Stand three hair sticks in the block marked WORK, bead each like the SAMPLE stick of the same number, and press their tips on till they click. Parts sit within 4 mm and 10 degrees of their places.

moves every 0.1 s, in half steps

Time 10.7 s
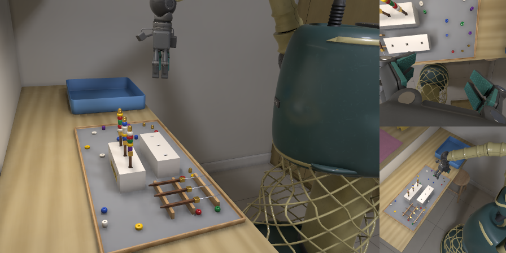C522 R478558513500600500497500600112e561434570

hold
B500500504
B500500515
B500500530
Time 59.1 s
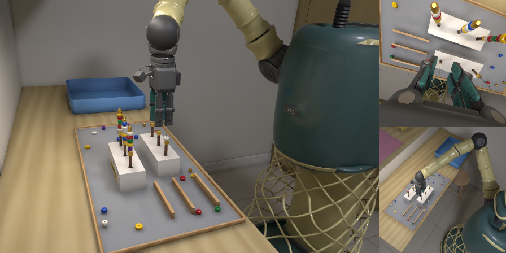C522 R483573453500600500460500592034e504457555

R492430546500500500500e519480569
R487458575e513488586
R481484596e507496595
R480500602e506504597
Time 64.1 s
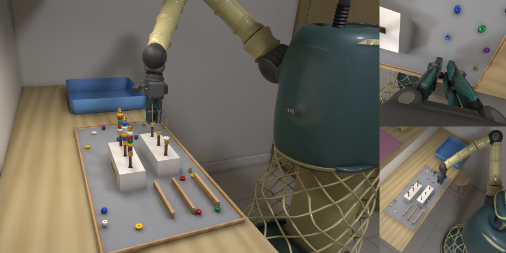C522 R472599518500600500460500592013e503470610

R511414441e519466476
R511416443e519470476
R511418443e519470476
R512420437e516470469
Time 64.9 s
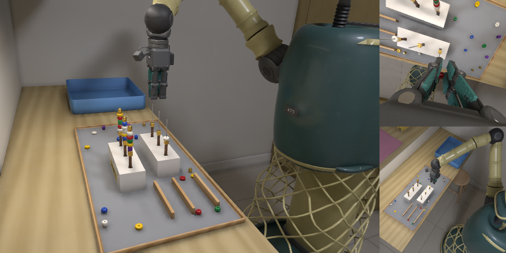C522 R477568489500600500460500592013e509457592

R520498400e488488408
R520502400e489492406
R519502402e490496409
R519502408e492500417
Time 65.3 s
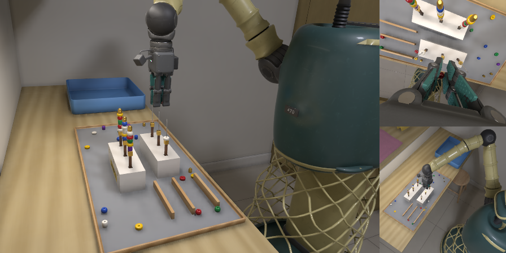C522 R482568468500600501460499592013e507454571

R517504418e496502427
R512506437e496504441
R507510456e496504460
R504510478e497504481
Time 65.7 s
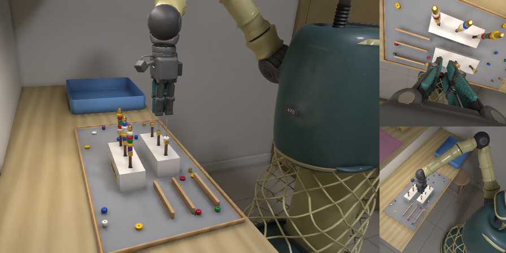C522 R485569453500600501460500592013e506455557

R501510494e498504493
R500506500e498502500
R500504500
R500502500
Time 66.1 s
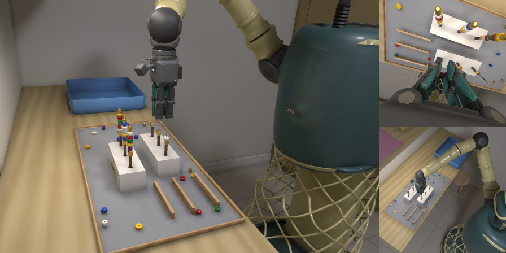C522 R485571453500600500460500592013e505456556

hold
hold
hold
R500500502
hold
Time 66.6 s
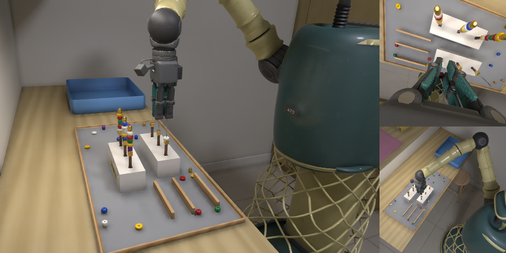C522 R485571453500600500460500592013e505455556

hold
hold
R503500497
hold
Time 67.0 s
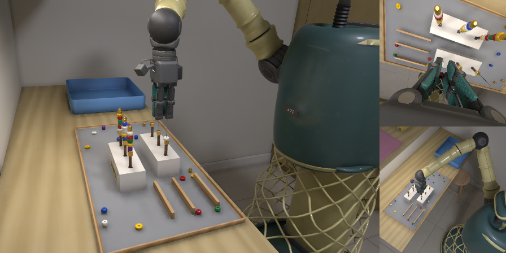C522 R485571453500600500460500592013e505455556

R500504500
hold
R500506500
R500506498
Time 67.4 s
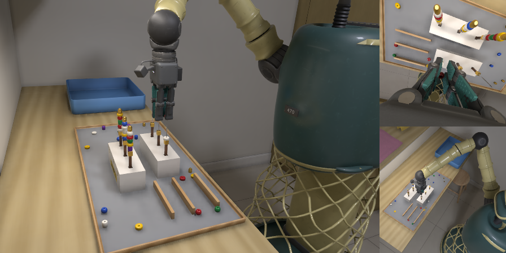C522 R485572453500600500460500592013e505456556

R500506498
R500508500
R502508500
R502506500
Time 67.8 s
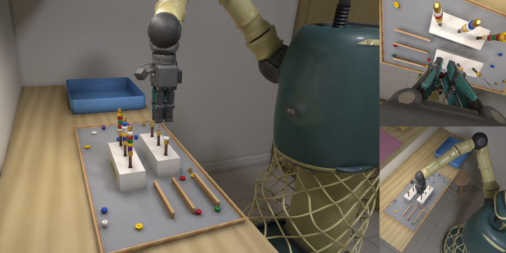C522 R485574453500600500460500592013e505456555

hold
R500500500
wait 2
R500504500
R500508500
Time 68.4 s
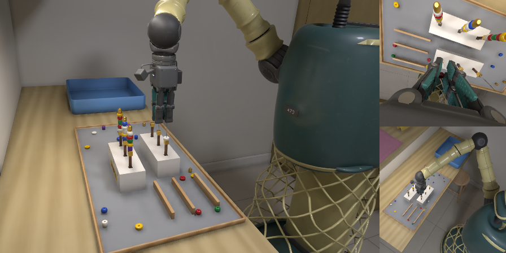C522 R485574453500600500460500592013e505456555

R500518500
R500528500e489510493
R502536500e486514488
R500540500e489512487
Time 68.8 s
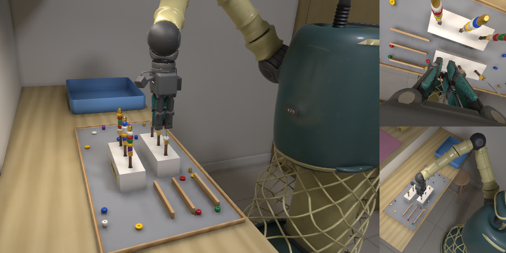C522 R485580453500600500460500592013e503458553

R500534500e491510485
R502528500e492508490
R502518500
R500508500500500500515
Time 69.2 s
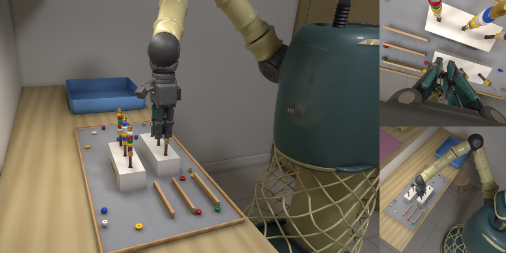C522 R485586453500600500460500592013e501460551

hold
R500500498
hold
hold
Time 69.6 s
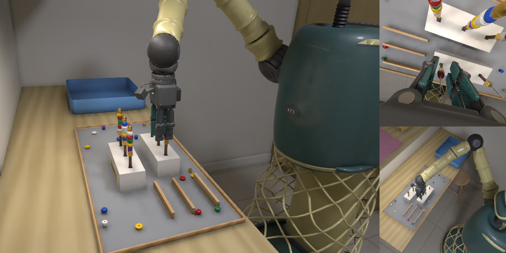C522 R485586453500600500460500592029e501460550

hold
R500492500
R500480500
R502456500
R500434500e517482529
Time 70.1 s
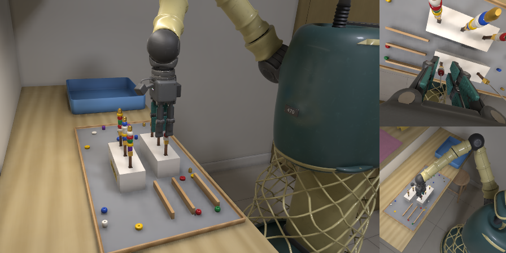C522 R484582453500600500460500592029e503458552

R492418506500492500500e512486542
R478420515500480500500e503494552
R453448531500454500500e476520562
R431480544500430500500e453548571
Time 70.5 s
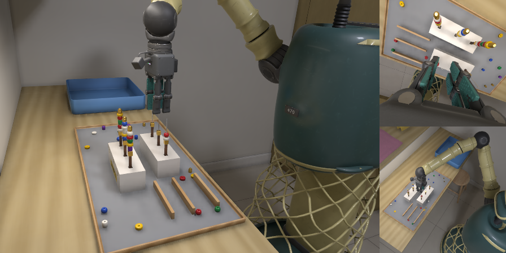C522 R479566456500600500444500583029e502458563

R418498553500420498500e446562573
R416502555500418500500e449564570
R420500554500416500500e456562565
R420502554502418500500e462560558
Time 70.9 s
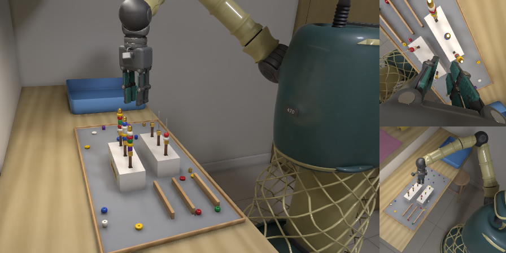C522 R462565468501600499407501536029e492471579

R425518549501424502500e467558547
R433540545500436502500e469556540
R448566534500454500500e471552524
R462588525500472500500e470552511
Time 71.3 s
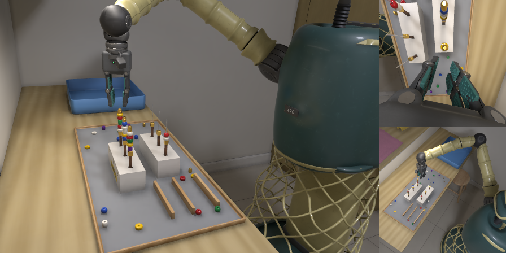C522 R447573478501600500401501489029e485484587

R470600519501480502500e472550503
R475600516500482502500
R483594510
R488586507500496500500e480536491
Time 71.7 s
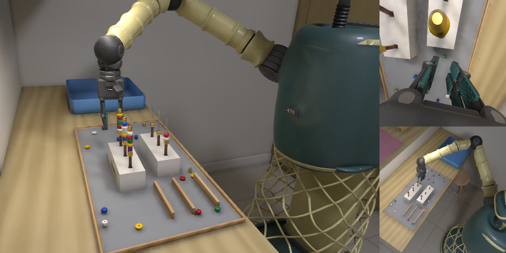C522 R441595481501600500403500477029e479494587

R493568504e484530492
R497550503e488522491
R500530502e495510497
R500514500e496506499
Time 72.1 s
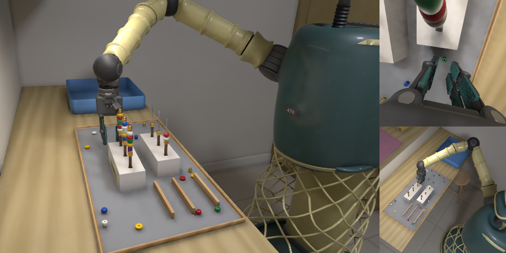C522 R440607482501600500403501476029e476499585

R500506500
hold
hold
R500500498
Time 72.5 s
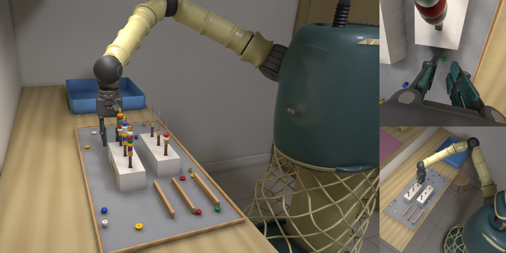C522 R440608482500600500403500476029e476500585

hold
hold
hold
R502504500500500500495
R502510499
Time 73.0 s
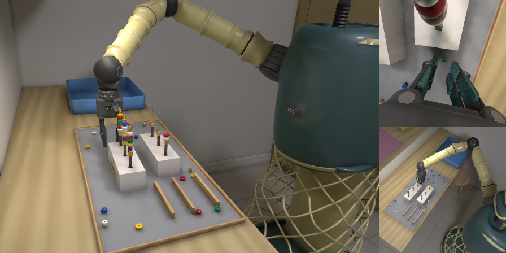C522 R440608482500600500403500476026e476500585

R500522498
R500530498
R500530498
R500522500
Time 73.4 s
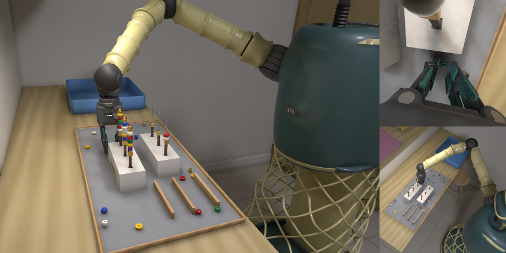C522 R440614482501600500403501476024e475502583

R500512500
R500506500
hold
hold
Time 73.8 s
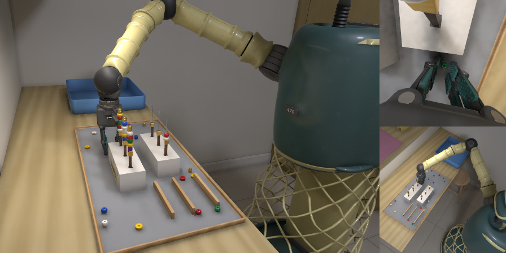C522 R440616482500600500403500476024e474502583

R502500499500500500476
hold
hold
hold
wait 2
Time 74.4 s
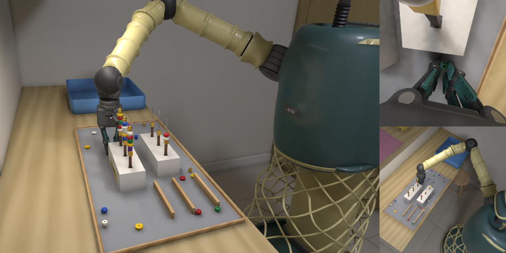C522 R440616481501600500403500476012e474502582

R500492500e500502506
R500480500e504496509
R502454499e510484511
R505430497e515470514
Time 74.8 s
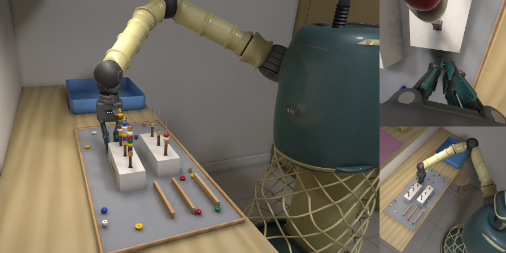C522 R440609481500600500403500476012e475501584

R507408496e521460516
R512398493500502500500e523458514
R519396490502508500500e524456510
R524396488502512500500e526452505
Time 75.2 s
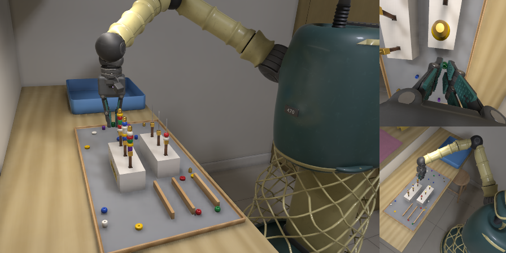C522 R443587480500600500402500480012e480492588

R529396485500516500500e529450501
R536400480500520498500e530450497
R550416474500532498500e530448487
R567440465500544498500e531446477
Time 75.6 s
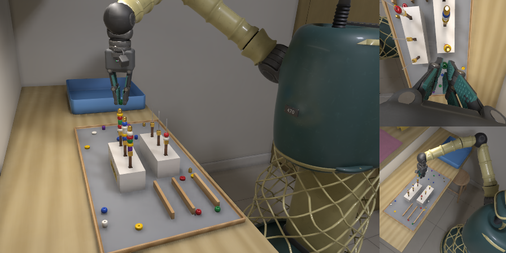C522 R452568476500600500400500500012e487481587

R581470457502554500500e530446464
R592492454502560500500e530446454
R595504452500564500500e533446451
R594508454498564500500e536448447
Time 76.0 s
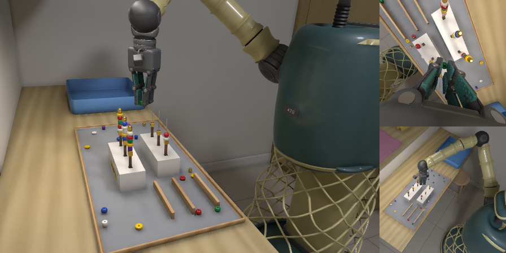C522 R469566467499600500408499538012e494469578

R590508457499558498500e537452445
R581506457499548498500e535458445
R565508465500530498500e524472456
R545510477500512500500e512486470
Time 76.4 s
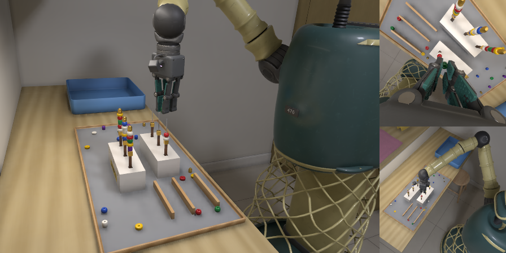C522 R488568458500600501427499568012e501459566

R524510488
R507508496
R502506499
R500504500
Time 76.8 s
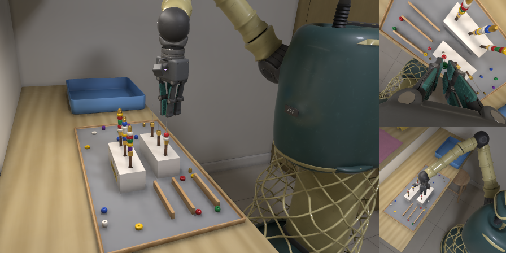C522 R490570457500600500427500568012e502459564

R500502500
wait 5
R500502498
R500506498
R500508498
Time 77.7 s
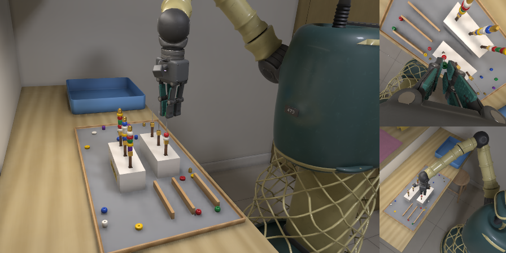C522 R490571456500600500427500568012e501459563

R500508500
R500506500
R500506500
R502508499
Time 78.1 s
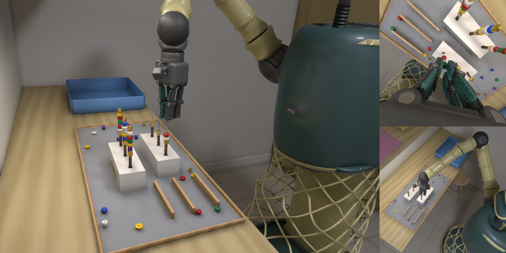C522 R490572457500600500427500568012e501460563

R502508499
hold
R500500500
hold
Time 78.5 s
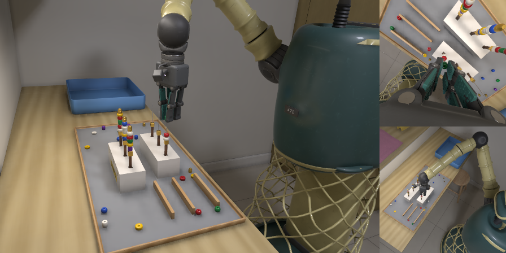C522 R490574456500600500427500568012e501460562

hold
R500504500
R500512500
R500522498
R502530499
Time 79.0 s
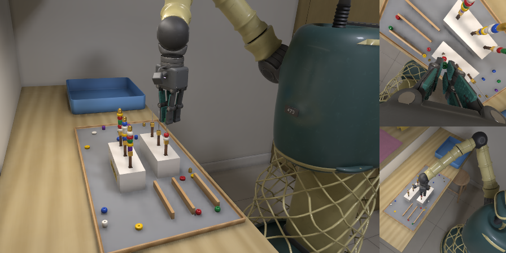C522 R490576456500600500427500568012e500460561

R502532499e488514491
R500530500
R500522502
R500510500500500500517
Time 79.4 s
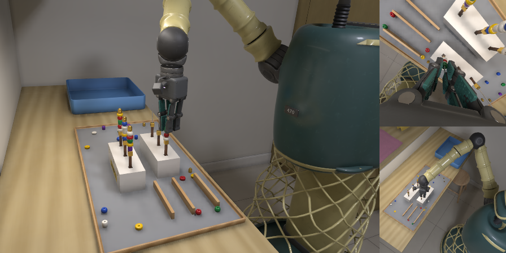C522 R490582456500600500427500568012e498463559

hold
hold
R500500500
hold
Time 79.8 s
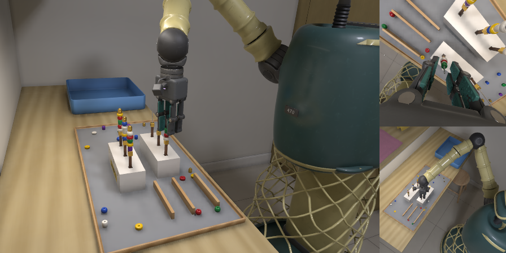C522 R490583456500600500427500568029e498463559

hold
R500492500
R500478500
R502452500
R505428495500502500500e517480523
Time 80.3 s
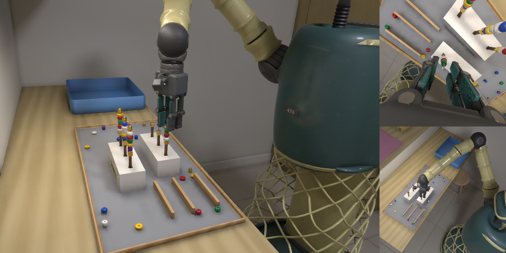C522 R490580456500600500427500568029e500461561

R515424475500508500500
R525442453500514500500
R536490431500520500500
R543536422500526500500e514496405
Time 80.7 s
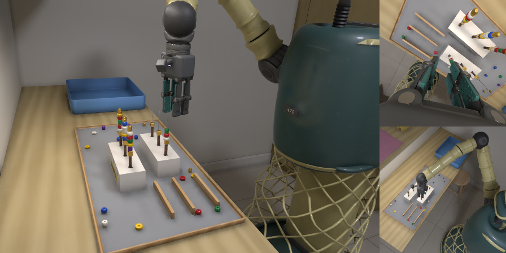C522 R495567447500600500434500575029e505456555

R540566424500528500500e510508395
R538576425500528500500e511514391
R540578426500530500500
R542578424498530500500
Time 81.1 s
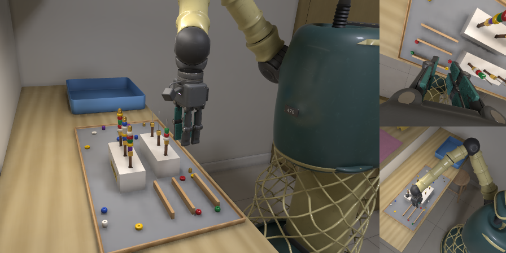C522 R503582431500600501452499588029e508458531

R542578426498528500500
R539576427498528500500e522530396
R536572431498526501500e522534405
R535568437498522501500e522534413
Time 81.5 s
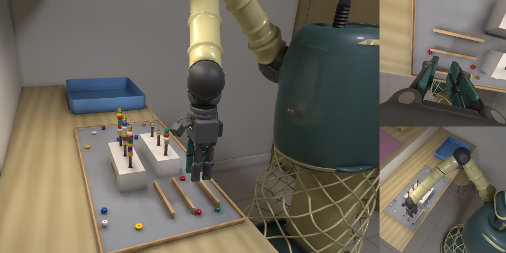C522 R512598415500600501471500596029e513464509

R529554450
R522540462498504500500
R512526478
R505514489
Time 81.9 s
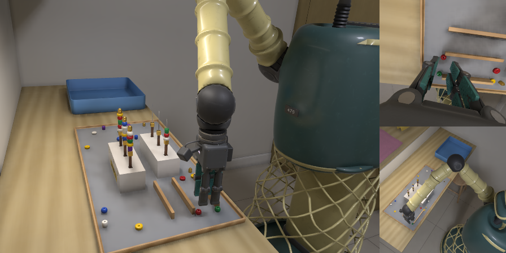C522 R517607407500600500476500597029e516469497

R501506494
hold
R500502500
hold
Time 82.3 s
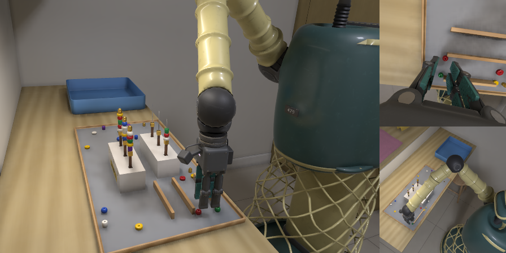C522 R517608406500600500476500597029e516470496

hold
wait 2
R500504502500502500497
R497512503
R500524502
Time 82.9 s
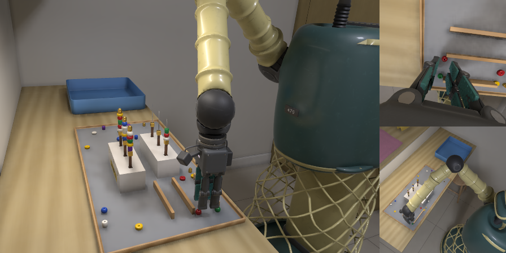C522 R517610407500600500477500597026e516470496

R500532500
R500530498
R500522500e494514490
R502514500e495510495
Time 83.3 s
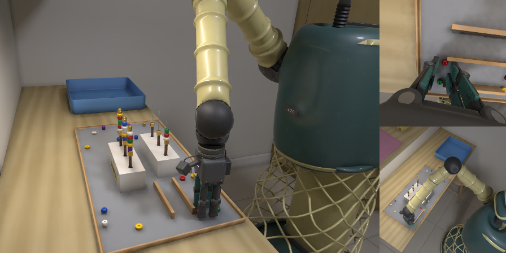C522 R517615407500600500477500597026e515474493

R502508500
hold
hold
R500500500500498500474
hold
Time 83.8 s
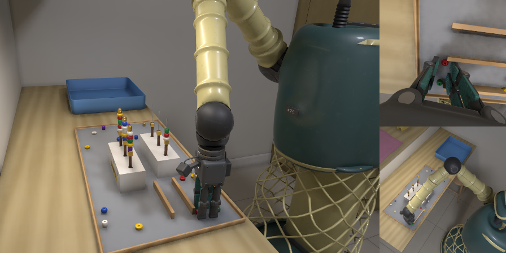C522 R517616407500600500476500597026e515474493

hold
hold
hold
hold
R500494500
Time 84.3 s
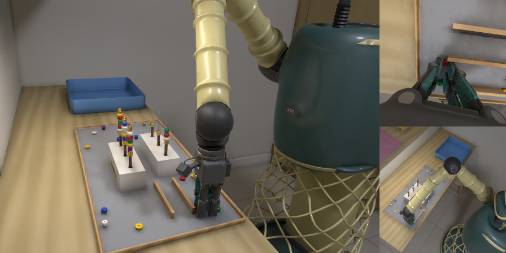C522 R517616407500600500476500597014e515474493

R500484500
R499462504
R495440511
R484430531e496460555
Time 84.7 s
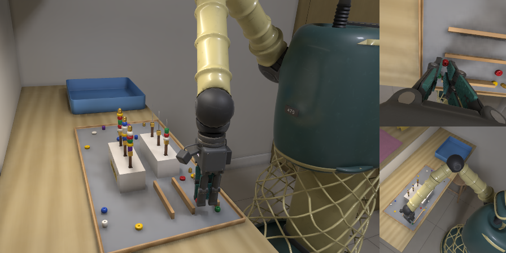C522 R516607408500600499476501597014e516470497

R474430553e488458571
R467434566e487458583
R466434570e488460586
R466436570e490464586
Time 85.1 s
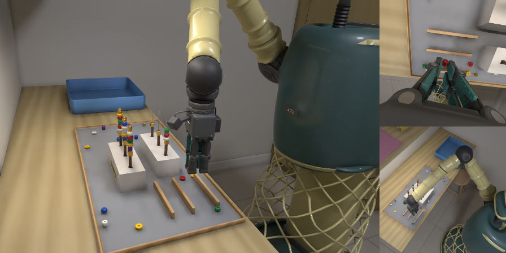C522 R509592422500600499476501597014e514460514

R464436569e492466587
R463438571e494470589
R463436571e496472590
R465438574e498476590
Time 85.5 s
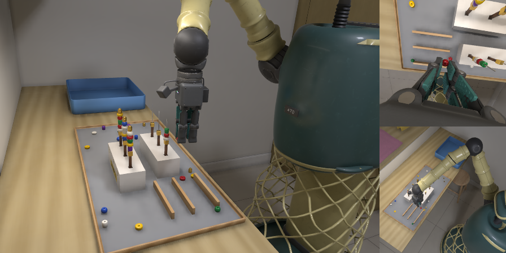C522 R501578437500600499476501597014e513453534

R465438572502502500500e500478589
R466450568e500484579
R468464562e499490568
R475484549e497498551
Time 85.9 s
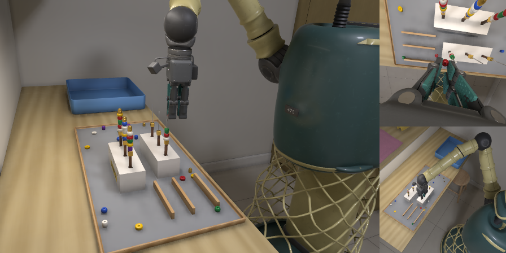C522 R494569452500600499477501597014e513449552

R482500537
R489506520
R496506507
R500506500
